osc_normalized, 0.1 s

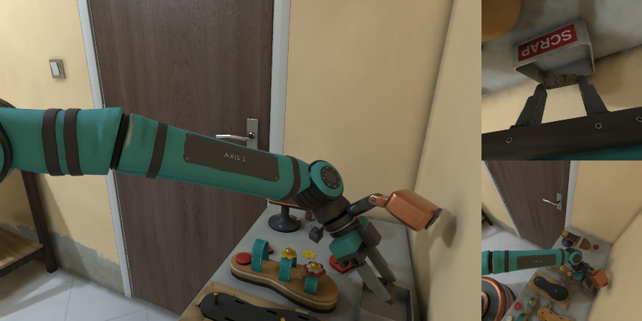R 889 -372 66, 21 -65 -73, 95 31 0, 47. Camera 414 -575 459, 55 78 -32, 82 -58 0

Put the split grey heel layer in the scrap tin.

[-0.006, 0.008, -0.062, 0.000, 0.000, 0.000, 0.34]
